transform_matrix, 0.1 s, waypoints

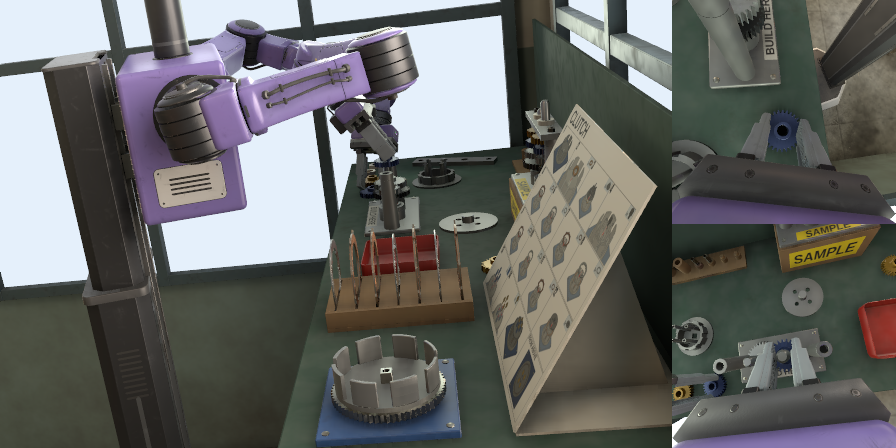R 410 40 962, 52 -14 -84, -26 -96 0, 23. L 413 245 848, -26 -46 -85, -87 50 0, 38. Base. Camera 84 -1526 1341, 13 94 -30, 98 -17 -13
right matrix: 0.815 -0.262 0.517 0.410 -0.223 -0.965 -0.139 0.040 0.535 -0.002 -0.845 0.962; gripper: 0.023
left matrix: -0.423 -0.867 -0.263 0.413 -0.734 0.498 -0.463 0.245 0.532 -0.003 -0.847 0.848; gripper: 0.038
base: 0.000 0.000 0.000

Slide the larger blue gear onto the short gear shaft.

right matrix: 0.820 -0.253 0.514 0.409 -0.216 -0.968 -0.132 0.040 0.531 -0.003 -0.848 0.929; gripper: 0.000
left matrix: -0.423 -0.867 -0.262 0.413 -0.734 0.498 -0.463 0.245 0.532 -0.003 -0.847 0.848
